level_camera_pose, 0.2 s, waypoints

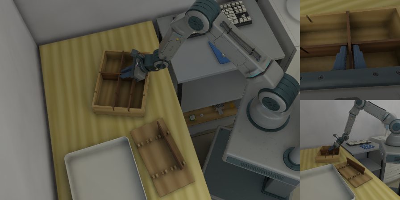R -186 1383 904, -78 62 9, 11 0 99, 14. Camera 1451, -4 87 48, 100 5 0
R453846476422562509511500599014

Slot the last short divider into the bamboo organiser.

R454838475422562509512500599014
